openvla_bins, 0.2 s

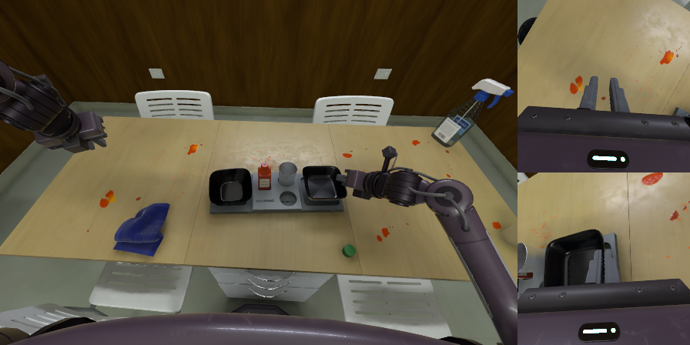R 263 18 678, -30 -9 95, 93 21 31, 3. L -422 -75 555, -20 17 97, 93 -29 24, 17. Base. Camera 612, 0 -62 -79

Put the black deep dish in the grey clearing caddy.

127 131 130 125 125 127 1 128 128 128 128 128 128 39 128 128 128
